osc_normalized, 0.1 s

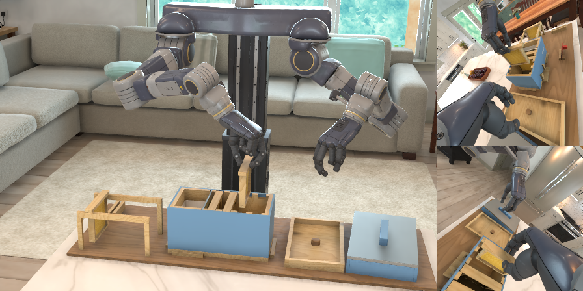R 536 88 249, 0 1 -100, -1 100 1, 15, tips 15 31 124, 23 61 126, 6 62 125, -10 42 56, -22 42 51. L 449 297 214, 0 0 -100, -71 70 0, 32, tips 15 -23 124, 24 -70 125, 7 -71 125, -10 -40 66, -22 -39 60. Base. Camera 2057 288 792, -94 -17 -31, -18 98 1

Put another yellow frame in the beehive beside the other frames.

[0.002, -0.001, -0.084, 0.007, -0.005, 0.014, 0.98, 0.000, 0.000, 0.000, 0.000, 0.000, 0.000, 0.000, 0.000, 0.000, 0.000, 0.000, 0.000, 0.000, 0.000, 0.000, 0.000, 0.000, 0.000, 0.000, 0.000, 0.000, 0.33, 0.000, 0.000, 0.000, 0.000, 0.000, 0.000, 0.000, 0.000, 0.000, 0.000, 0.000, 0.000, 0.000, 0.000, 0.000, 0.000, 0.000, 0.000]
